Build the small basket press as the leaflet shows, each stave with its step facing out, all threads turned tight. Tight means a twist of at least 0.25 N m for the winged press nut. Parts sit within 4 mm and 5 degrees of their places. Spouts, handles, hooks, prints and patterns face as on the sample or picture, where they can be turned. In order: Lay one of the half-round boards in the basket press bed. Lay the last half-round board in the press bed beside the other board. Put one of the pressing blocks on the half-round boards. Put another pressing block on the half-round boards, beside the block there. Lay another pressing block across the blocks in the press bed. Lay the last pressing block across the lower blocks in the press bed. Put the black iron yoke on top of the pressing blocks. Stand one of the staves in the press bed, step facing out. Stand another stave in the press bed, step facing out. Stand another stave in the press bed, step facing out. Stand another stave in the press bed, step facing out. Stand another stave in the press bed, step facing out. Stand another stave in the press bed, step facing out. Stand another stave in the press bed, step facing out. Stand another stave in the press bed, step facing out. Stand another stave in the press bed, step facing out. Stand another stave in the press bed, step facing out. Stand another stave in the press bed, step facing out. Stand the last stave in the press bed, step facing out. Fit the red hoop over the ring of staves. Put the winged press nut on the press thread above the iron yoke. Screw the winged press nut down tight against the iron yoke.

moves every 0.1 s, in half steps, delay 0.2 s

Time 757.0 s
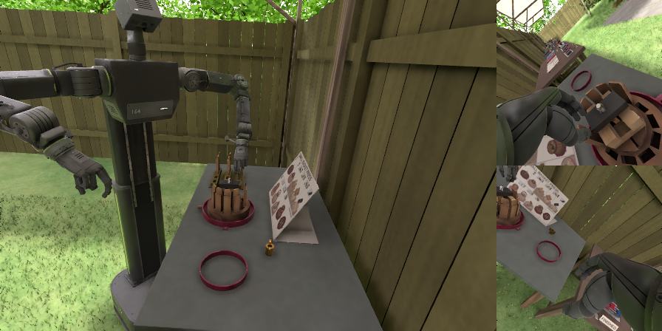C523 R403587397501600500600499494050t513508605i520570605m505571605r492533555l483532550e311530421 L493626528499600497508503600021t512477604i520444605m505444605r492466555l482467549e487537609

L504508603500560500500
L503510616500570500500
L503514628500576500500
L501516632500578500500
L500518634500580500500
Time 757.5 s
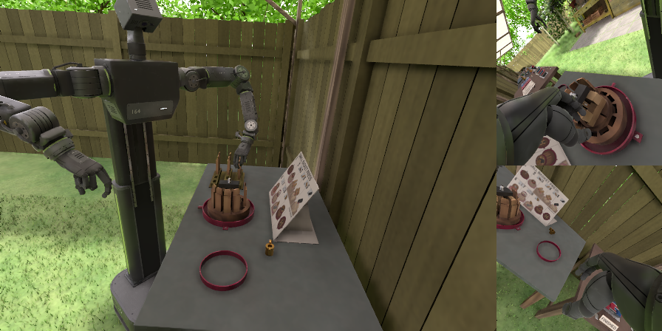C523 R403587397501600500600499494050t513508605i520570605m505571605r492533555l483532550e311530421 L494628550499600498549502587021t512477604i520444605m505444605r492466556l482467550e487527610

L500518636503580499500
L500518636503580499500
L501516636503580499500
L500516623503574499500
L500514608503564497500
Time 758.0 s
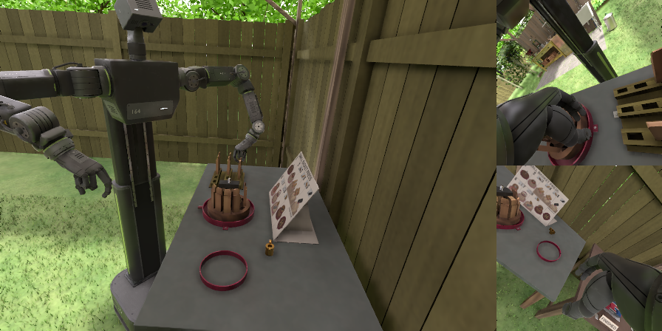C523 R403587397501600500600499494050t513508605i520570605m505571605r492533555l483532550e311530421 L495632579499600498590502544021t512477604i520444605m505444605r492466556l482467550e487526610

L499510584503548499500
L499506558503534499500
L498504532503520499500
L499502514
hold
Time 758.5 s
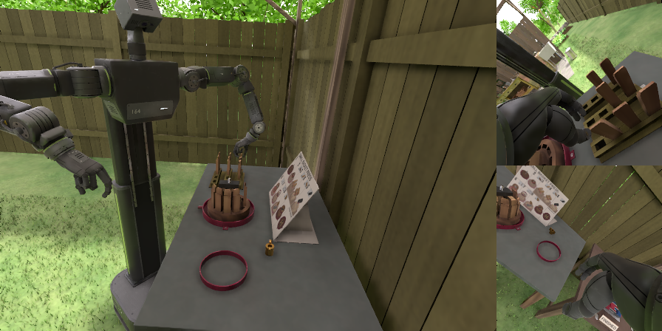C523 R403587397501600500600499494050t513508605i520570605m505571605r492533555l483532550e311530421 L495635600499600498600501501021t512477604i520444605m505444605r492466556l482467550e487526610

hold
hold
L496514500t501499500i500501500m500501500
L495528502503500499500t501494499i500503499m500503499r500500499l500500499
L496538500t500498500i500503500m500502500r499500500l501500500
L497540501t500497499m500501499r500500499l501500500
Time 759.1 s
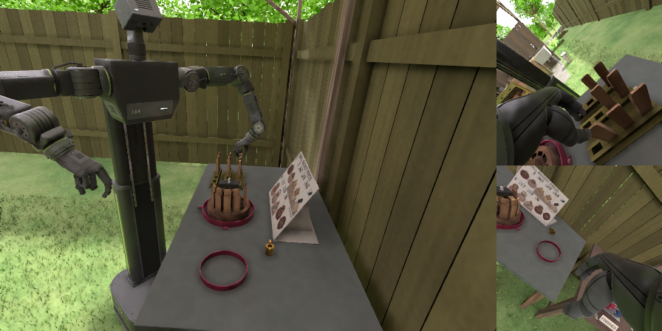C523 R403587397501600500600499494050t513508605i520570605m505571605r492533555l483532550e311530421 L495636602500600499600500497021t512477604i520444605m505444605r492466556l482467550e487527610

L497536501t500496499i500502499m500502499r500500498l500500498
L499530502t500497500i500504500m501504500r500500501l500500501
L497518501t500498501i500504500r500500501l500500501
Lt500499501m500503501
Lt500497500i500505500m500504500
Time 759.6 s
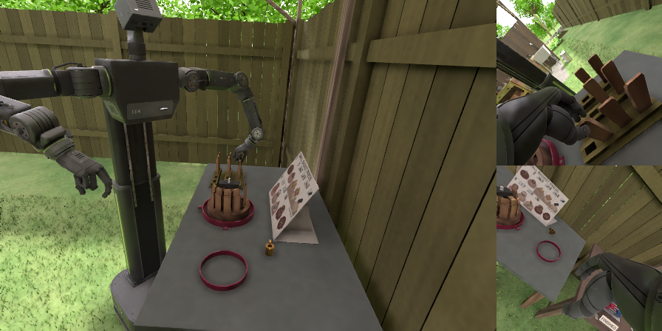C523 R403587397500600500600500494050t513508605i520570605m505571605r492533555l483532550e311530421 L495644602500600500600500497011t513472603i520448605m505448604r492466554l482467549e486535611

Lt500496500i500505500m500505500
Lt500496500i500505500m500505500
Lt500498500i500501500m500501500
Lt501493498i499502499m499501499r500500498l500500499
L499498502l500500498
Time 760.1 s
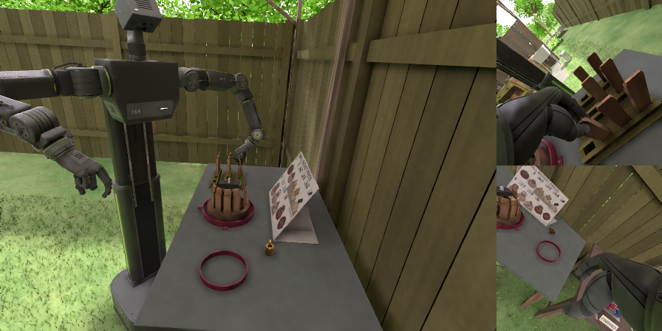C523 R403587397501600500600500494050t513508605i520570605m505571605r492533555l483532550e311530421 L495645602500600500600500497005t513471605i520453606m506453606r492466556l482467550e486536611

L499486502t501491497i499505498m500504498r500500497
L500470500500498500500m500505498l501500498
L500450496500496500500
L501440486500488500500r500500498l500500498
L509448456500468500500
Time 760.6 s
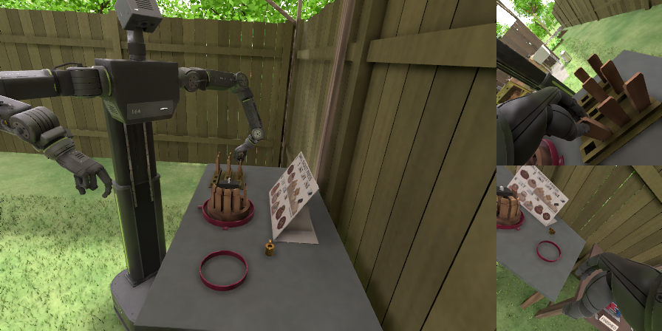C523 R403587397500600500600500494050t513508605i520570605m505571605r492533555l483532550e311530421 L495643602500600500600500497004t513470605i520453606m505452605r492466553l482467548e486534611

L516466427500444500500
L523480404500428500500r500499498l500499499
L527486395497420501500
L529490391497416501500
L529490391498416499500
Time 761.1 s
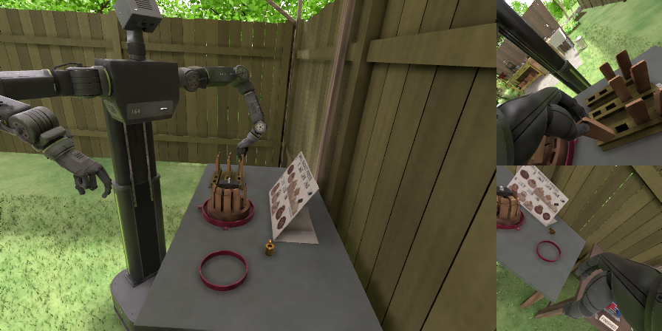C523 R403587397501600500600499494050t513508605i520570605m505571605r492533555l483532550e311530421 L498633591501600501597499525004t513470605i520453605m505453605r492466551l482467546e487527610

L527490390498416499500
L527490390498416499500
L527490390498416499500
L529490391498416499500
L529492389498416499500
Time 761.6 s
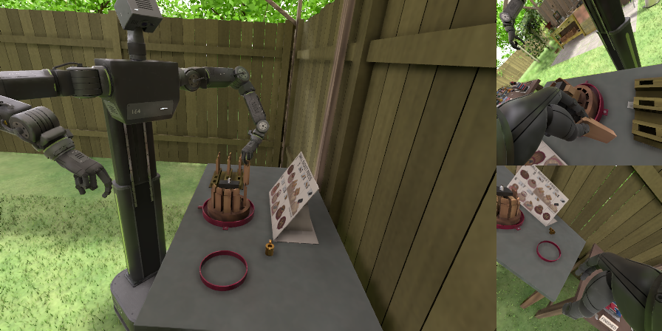C523 R403587397501600500600500494050t513508605i520570605m505571605r492533555l483532550e311530421 L504631567500600501563499578004t513470605i520453605m505453605r492465550l482466546e487528610

L528492393498418499500
L524494402498426499500
L520494413498436499500
L517494421497442497500
L514496422497444497500
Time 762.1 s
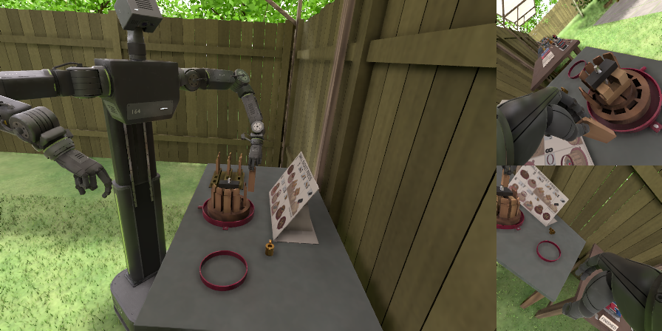C523 R403587397500600500600500494050t513508605i520570605m505571605r492533555l483532550e311530421 L511630544499600502505498600004t513470605i520453605m505453605r492465550l482466546e487533610

L514496422497444497500e496568490
L515496420496442499500e489590485
L510498411499432497500
L500498403499424497500
L484498401499418497500
